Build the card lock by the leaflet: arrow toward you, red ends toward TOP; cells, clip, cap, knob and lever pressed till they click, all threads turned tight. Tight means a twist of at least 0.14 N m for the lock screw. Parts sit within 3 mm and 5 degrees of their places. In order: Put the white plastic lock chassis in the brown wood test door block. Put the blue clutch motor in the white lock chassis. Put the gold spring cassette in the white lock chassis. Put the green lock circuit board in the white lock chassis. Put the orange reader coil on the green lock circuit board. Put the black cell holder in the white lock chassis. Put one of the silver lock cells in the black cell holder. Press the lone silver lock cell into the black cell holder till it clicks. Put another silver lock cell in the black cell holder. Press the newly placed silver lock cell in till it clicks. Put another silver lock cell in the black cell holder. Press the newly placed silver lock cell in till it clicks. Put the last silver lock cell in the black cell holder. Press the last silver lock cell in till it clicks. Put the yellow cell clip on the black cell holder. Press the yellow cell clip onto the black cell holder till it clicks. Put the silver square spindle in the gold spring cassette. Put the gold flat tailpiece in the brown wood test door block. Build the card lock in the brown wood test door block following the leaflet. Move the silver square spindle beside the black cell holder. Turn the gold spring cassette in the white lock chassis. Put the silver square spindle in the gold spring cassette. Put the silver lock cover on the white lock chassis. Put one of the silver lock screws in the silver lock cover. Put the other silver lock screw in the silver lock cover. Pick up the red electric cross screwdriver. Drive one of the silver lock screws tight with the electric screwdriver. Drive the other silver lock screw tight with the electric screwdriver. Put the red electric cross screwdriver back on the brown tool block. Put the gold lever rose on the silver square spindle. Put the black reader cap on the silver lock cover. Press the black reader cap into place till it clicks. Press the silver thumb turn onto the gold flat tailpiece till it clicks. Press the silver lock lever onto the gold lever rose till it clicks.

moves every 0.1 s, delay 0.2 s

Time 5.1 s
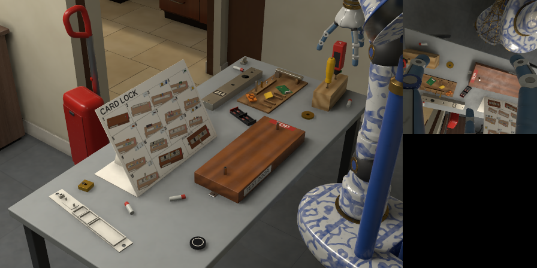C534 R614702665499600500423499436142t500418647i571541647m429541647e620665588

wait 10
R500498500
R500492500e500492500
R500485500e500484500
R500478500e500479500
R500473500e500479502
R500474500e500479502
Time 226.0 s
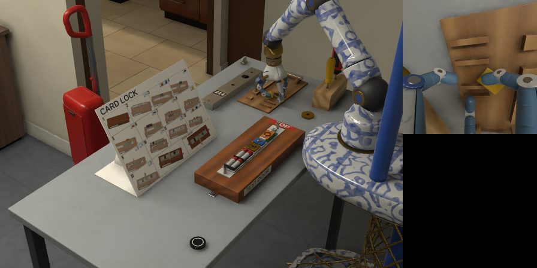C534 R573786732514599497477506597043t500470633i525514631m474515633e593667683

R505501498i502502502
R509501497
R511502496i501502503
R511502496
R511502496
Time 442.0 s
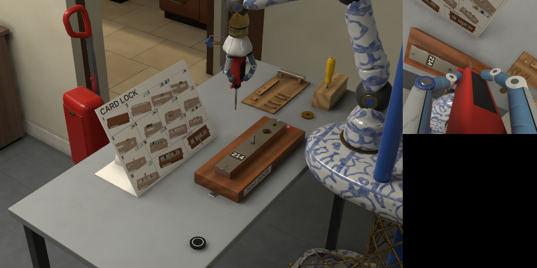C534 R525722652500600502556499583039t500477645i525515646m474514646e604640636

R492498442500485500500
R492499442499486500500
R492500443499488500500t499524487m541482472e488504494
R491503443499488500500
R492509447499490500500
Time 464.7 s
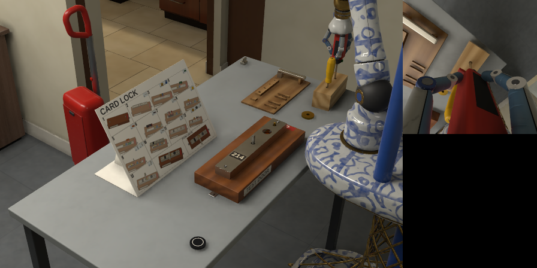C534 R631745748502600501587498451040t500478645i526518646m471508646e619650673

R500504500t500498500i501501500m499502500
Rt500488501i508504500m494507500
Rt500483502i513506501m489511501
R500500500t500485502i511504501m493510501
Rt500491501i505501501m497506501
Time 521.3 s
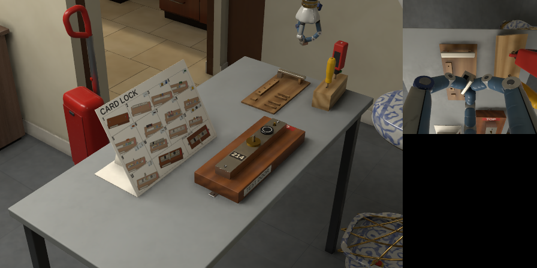C534 R599740764499600500537501407007t500485632i509505632m492505631e654650709

B510526478
B505515487
hold
hold
hold
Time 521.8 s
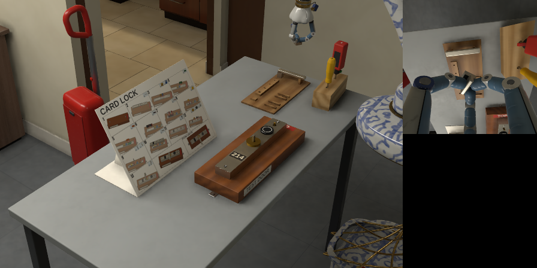C534 R594740763499600500529501404007t500485632i509505632m492505631e646650705

hold
hold
hold
hold
hold
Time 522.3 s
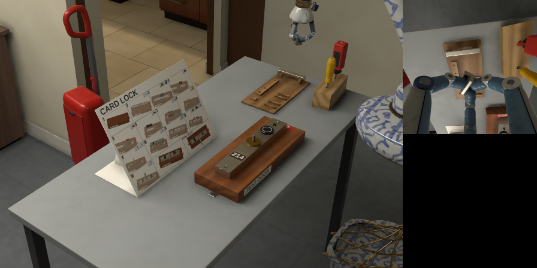C534 R595740763499600500529501404007t500485632i509505632m492505631e646650705

R496502487500502500500
R492505473500504500500
R487507459500507500500
R485508451499511500500
R483509446499514501500
R482510445499515501500
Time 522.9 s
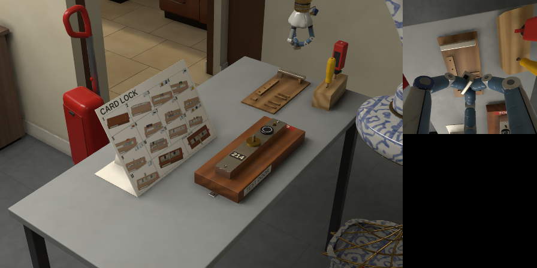C534 R590743748499600500519500402007t500485632i509505632m492505631e646647698

R482510444499516500500
R482510443498517500500
R482510443498518501500
R483510443498518501500
R483510444498519501500e492500477
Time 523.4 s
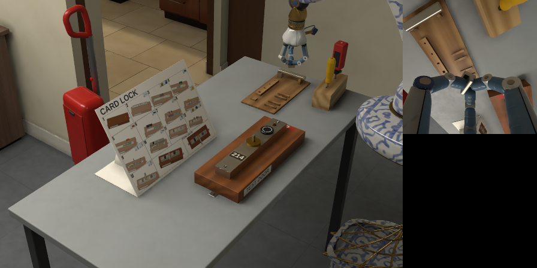C534 R581748722498600499493499400007t500485632i509505632m492505631e645645687

R482510445499519501500
R483510444499518501500
R483510443499517501500
R483510444499516501500
R482510445499515501500
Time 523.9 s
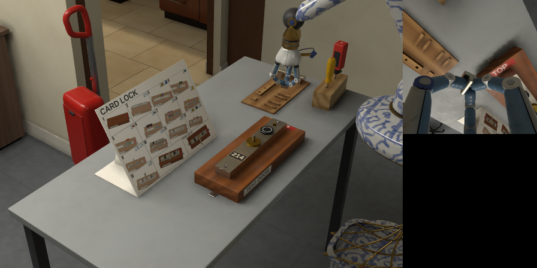C534 R572753693497600499461498408007t500485632i509505632m492505631e640646675

R483511446499513501500
R485512450499511501500
R488513461499508501500i496497496m504497497
R492513474499504501500
R496508488
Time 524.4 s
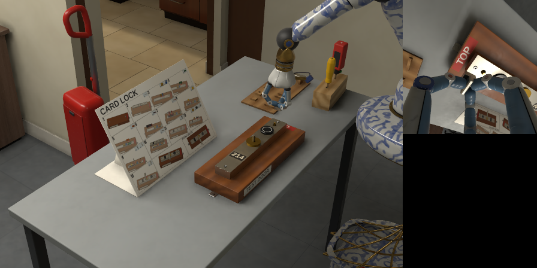C534 R563759666496600499440497420007t500485632i509505632m492505631e633651665

R499502496
hold
hold
R499503501500500501500
R499505501501500502500
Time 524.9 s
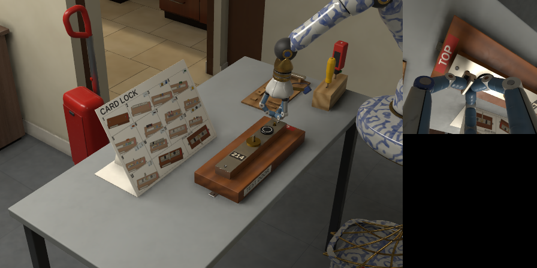C534 R562762661495600499438496421006t500486632i508506631m493506631e632652663

R499506501
R499506501501499502500
R499508501
R500508500i498496498m503495497
R500505500
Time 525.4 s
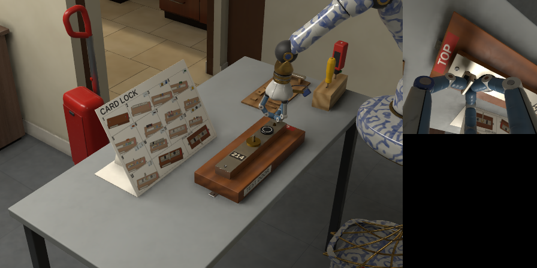C534 R561765661492600500439495421006t500486632i508506631m493506631e631653663

hold
hold
hold
R500501500
R500502500499500500500
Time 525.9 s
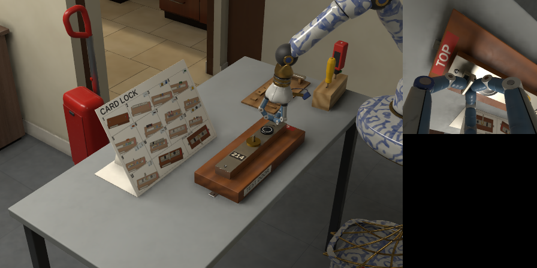C534 R561767661492600500439495421006t500486632i508506631m493506631e630653663

R500504500
R500505501
R500506500
R501507500
R501508500
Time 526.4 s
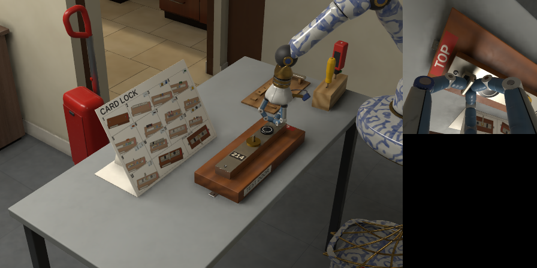C534 R561769661492600499439494421006t500486632i508506631m493506631e629654663

R500508500
R500508500500500499500
R500506500i497496497m503496497
R500503500
R501499500
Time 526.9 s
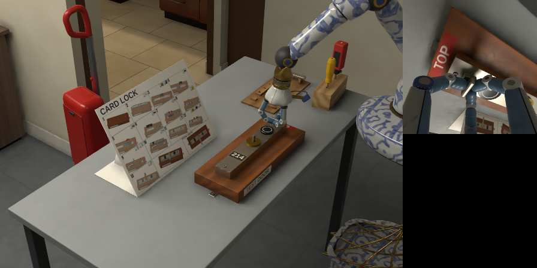C534 R561769661492600499439495421006t500486630i508506630m493506631e628654663

R501495500e504497497
R501492500
hold
hold
Rt500506496i497496498
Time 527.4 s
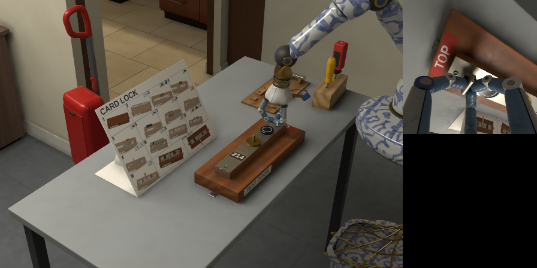C534 R561768661493600499439495421006t500486632i507506631m493506631e630654662

hold
Rt500505497i498497498m502497498
Rt500501499i499499499m501499499
Rt500499500i501500500m499500500
Rt500498500i501501500m499501500
Rt500498500i502501500m498501500
Rt500497500i503501500m497501500
Rt500497500i504502500m496502500
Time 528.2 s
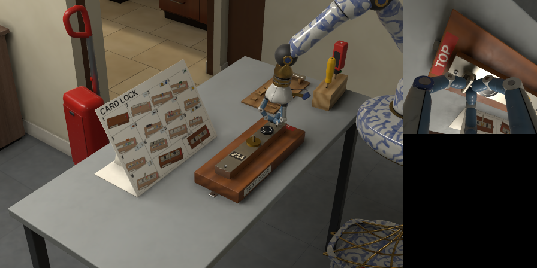C534 R561767661492600499439495421010t500484633i508508631m492508631e630653662

hold
Ri503501500
Ri503500501m496501501
Ri503500501m496500501
hold
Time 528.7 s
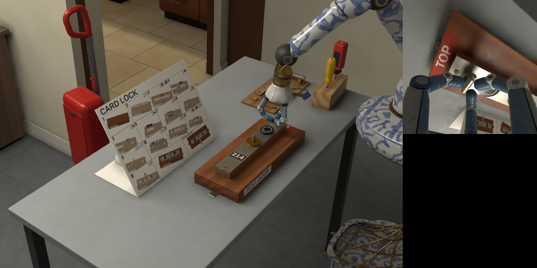C534 R561767661493600499439495421017t500481633i513509631m488510632e630653662

Ri502500501
Rm499500500
hold
R500498500t500501500
R500491500
R500485500
R500489500
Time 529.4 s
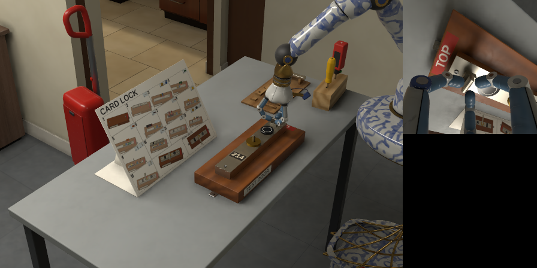C534 R561766661493600499439495421020t500482633i515509632m485509632e630653662

R500497500
hold
hold
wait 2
Rt500499500
Rt500492506i507504506m493504506
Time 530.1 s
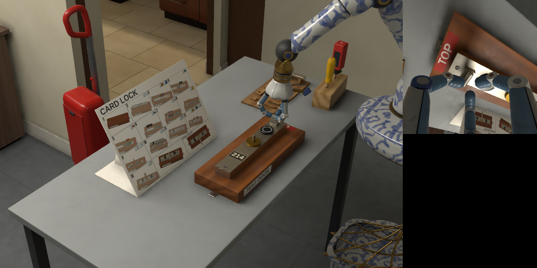C534 R561763661493600499439495421020t500482633i515509632m485509632e632652663

Rt500477513i524514515m476513515
Rt500454516i540523516m460523516
Rt500447508i546527508m454526508
Ri532518500
Rt500480497i519511497m481511497
Rt500493498
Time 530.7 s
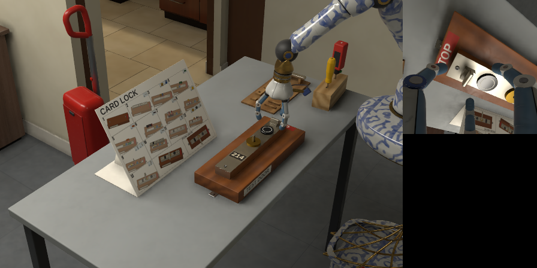C534 R561763661493600499439495421121t500430650i559534650m441534650e632652663

Ri504502499
hold
R500499500
R500491500
R501484502
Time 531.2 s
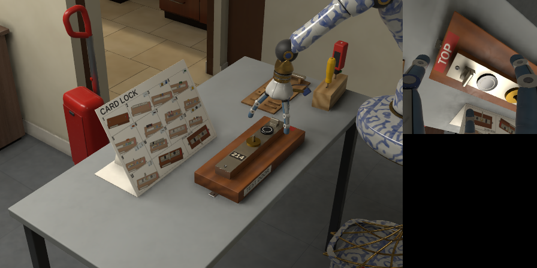C534 R561763661493600499439495421142t500418647i571541647m429541647e632652663

R502487509
R503495518t500503500i498499500m502499500
R505501526t500508500i493496500m507496500
R506503532500500499500t500512500i490494500m510494500
R507503536t500511499i491495499m509495499
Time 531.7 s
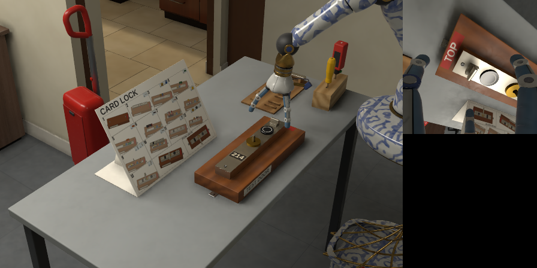C534 R562759666492600499439495421142t500420647i570540647m430540647e634650666

R507504538t500508500i491495499m509495499
R507503539501500499500t500506500i491495500m509495500
R507503539t500505500i490494500m510494500
R507504538t500505500i490494500m510494500
R508504539500500499500t500506500i490495500m510494500
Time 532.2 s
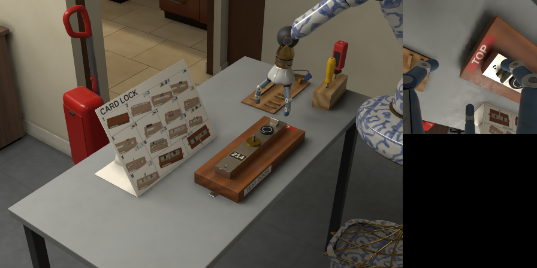C534 R566761685494600499439496421112t500435647i555531647m445532647e634649674

R508503539t500507500i490494500m510494500
R507503538t500508500i490494500m510494500
R507503538t500509500i490494500m510494500e497504513
R507503538501500499500t500509500i490494500m510494500
R507503538t500509500i489494500m511494500
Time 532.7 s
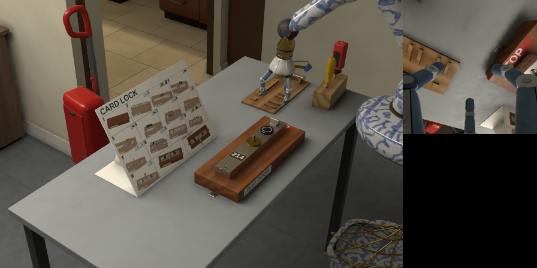C534 R570763705495600499439496421082t500445647i540523647m460523647e634651682

R507504539500500499500t500510500i489494500m510494500
R507504539t500512500i495497500m505497500
R508504538501499499500t500512500i496498500m504498500
R508503538t500512500
R507503538t500502499i494497498m506497498
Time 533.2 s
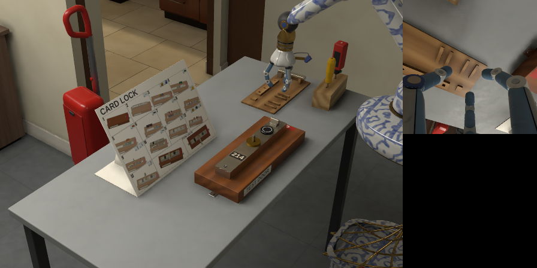C534 R574765725496600499439497420052t500461647i527515647m473515647e632654691

R507503539t500501500i499499500m501499500
R507503538500500499500t500501500i499499500m501499500
R507503538t500506499i496498499m504498499
R507504538t500503500i501501500m499501500
R508504538t500502500
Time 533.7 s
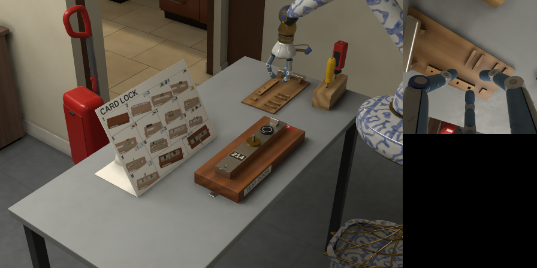C534 R578766745498600499440498420042t500469647i524514646m476514646e631659702

R508503538501500499500
R507504538
R507505537
R507505533e497516516
R506506528e497515514
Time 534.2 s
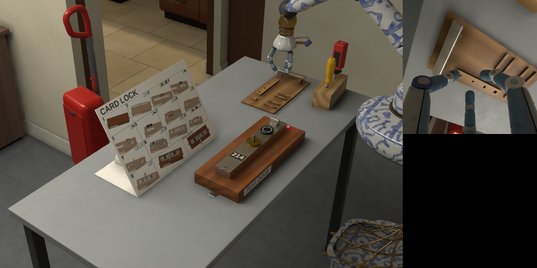C534 R582769765499600499440499420041t500472646i525514646m475514646e631667713

R503507521501500500500
R503508514
R501506507
hold
R500500500
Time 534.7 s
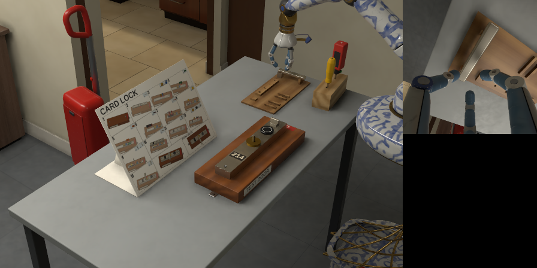C534 R584772776500600500440500420041t500472646i525514646m475514646e630673719

hold
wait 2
R502507500
R503515499500500499500
R502518499
R500516500500499500500
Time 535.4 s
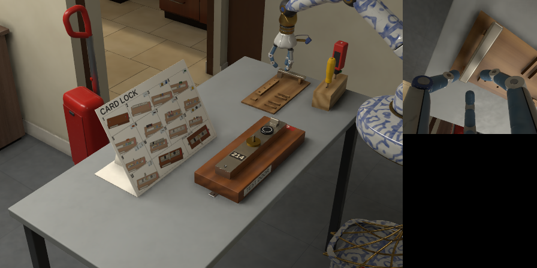C534 R585775776500600500440500420041t500472646i525514646m475514646e629674719

R501509500
hold
hold
Rt500502500i498499500m502499500
Rt500504500i496498500m503498500
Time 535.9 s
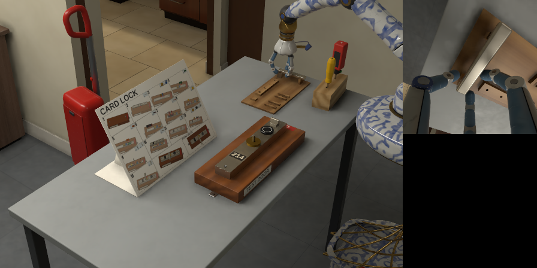C534 R585780776500600500441500419041t500472646i525514646m475514646e628676720

R500500500t500504500m503498500
Rt500504500i496498500m503498500
Rt500504500i496497500m504498500
Rt500504500m504498500
Rt500499500i496497500m504498500
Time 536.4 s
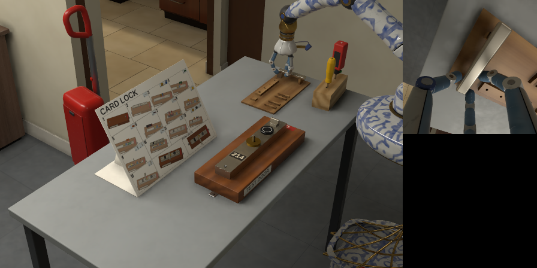C534 R585780776500600500441500419032t500477646i520512647m479512646e628676720

Rt500499500i496497500m499500500
Ri495496500
Ri495496499
Ri494496499
Rt500506498i492494496m507495497
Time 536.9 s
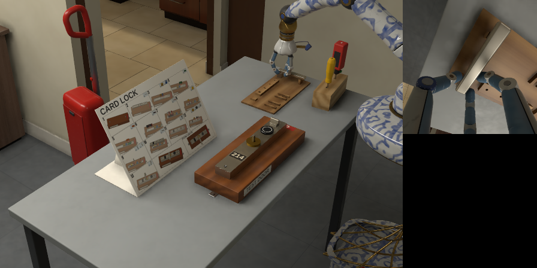C534 R585780776500600500441500419029t500476647i517511648m480512647e628676720

Rt500519492i479487486m522487488
Rt500529484i469480474m533481477
Rt500532481i470479473m529481477
R500499500i475480476m523482479
R500497500
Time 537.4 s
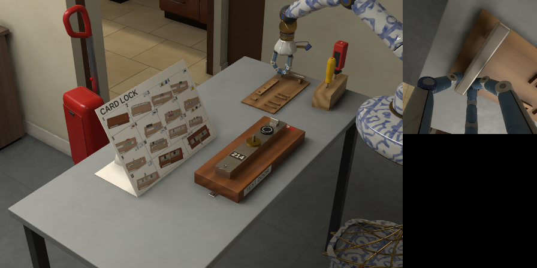C534 R585780776500600500441500419012t500478646i504508642m494509641e628676720

R500490500m522482480
R500483500
R500480500
R500480500
R500487500
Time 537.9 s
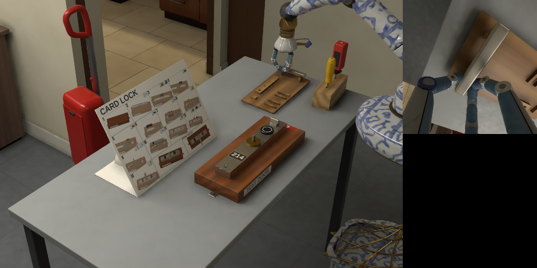C534 R585775776500600500441500419012t500478646i504509642m494509641e630674719

hold
hold
Ri476478476
hold
hold
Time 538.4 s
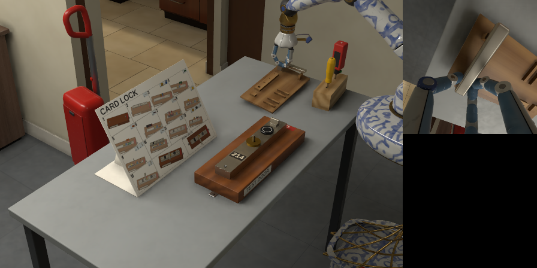C534 R585772776500600500441500419012t500478646i504509642m494509641e630672719

R501499499
hold
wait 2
R497496488499501500500
R493494474
R489492460
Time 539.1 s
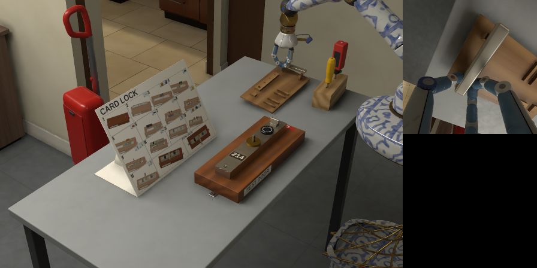C534 R585772776500600500441500419012t500478646i504509642m494509641e630671718

R486491452
R485490447
R485490445
R485490446e497485468
R484491442
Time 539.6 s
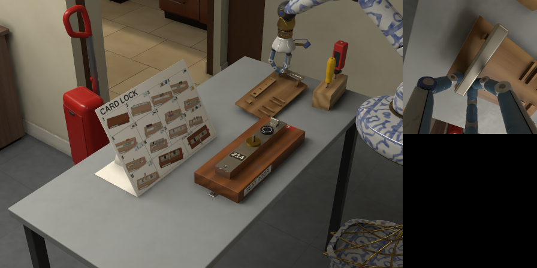C534 R578768753500600500440500420012t500478646i504509643m494509641e630662704

R479493432497500499500t500538480i480485479
R478494431i482490483m526494482
R483494439499500499500t500520490i481490483m526496483
R483496440t500517491
R478500430
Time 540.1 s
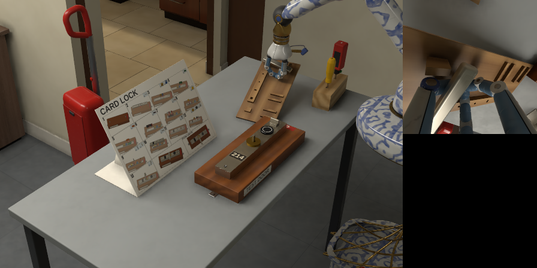C534 R571762728500600500439500420001t500490639i497501637m490494639e630655690

R496503498501500499500t500519491 B500500500
R496502499500500500500
hold
hold
R497507495
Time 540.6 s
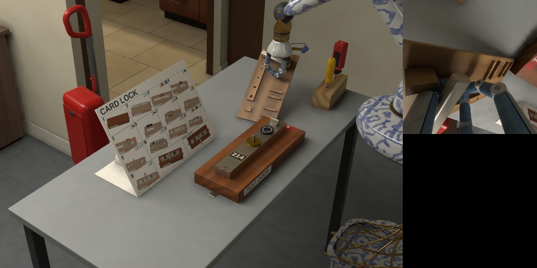C534 R570756723498600498440497420000t500492640i495503637m490494639e633653689

hold
R498505496
R498505497t500515490i486486483m525497482
R498504498t500514490
R499504499i487486483m524498482
R499503499i488487484m524499483
R499502500t500517490i485485483m527497482
R500501500t500516490m526497483
